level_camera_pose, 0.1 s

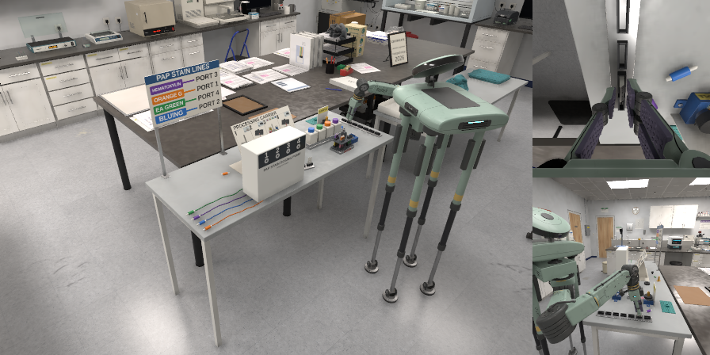R 570 1077 2381, -17 97 17, -75 -1 -66, 16. Base. Camera 2023, 0 55 83, 100 1 0
R642769845483597517425499434016 B500500500

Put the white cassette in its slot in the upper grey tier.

R643772845484597518425500434016
